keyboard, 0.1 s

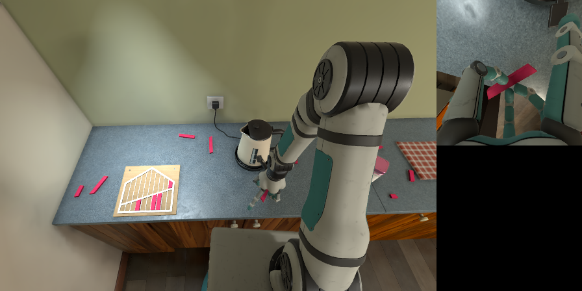R 210 832 364, 2 100 2, 87 -1 -49, 17, tips 0 -17 133, 107 -35 135, 9 14 133, -10 13 133, -107 -34 134. Base. Camera 905, 0 81 59, 100 0 0

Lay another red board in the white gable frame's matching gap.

> a20 r1 s3 q9 x2
